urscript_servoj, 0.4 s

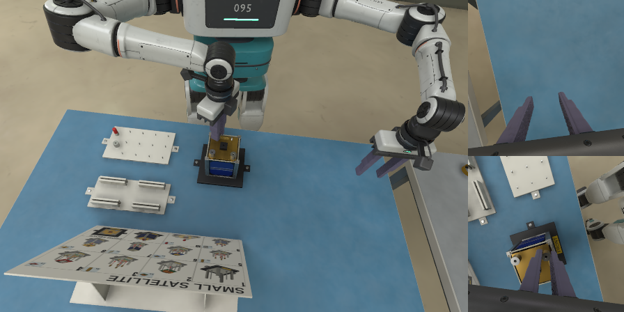R joints 105 29 -100 110 -78 83 -154, 398 -84 995, 0 1 -100, -79 61 0, 17. L joints 104 45 -107 70 101 -87 11, 558 350 989, 0 0 -100, -20 -98 0, 52. Torso joints 388. Base. Camera 834 -138 1603, -50 13 -86, 12 99 8
servoj([1.8375, 0.5075, -1.7405, 1.9137, -1.3616, 1.4533, -2.6839]) # right
rq_move(222) # right
servoj([1.8066, 0.7932, -1.8622, 1.2259, 1.7663, -1.5174, 0.1997]) # left
rq_move(152) # left
set_torso([0.388])
set_base([0.000, 0.000, 0.0000])

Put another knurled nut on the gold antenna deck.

servoj([1.8707, 0.4992, -1.7823, 1.9132, -1.3410, 1.4217, -2.1104]) # right
rq_move(255) # right
servoj([1.8055, 0.7926, -1.8623, 1.2249, 1.7662, -1.5167, 0.1992]) # left
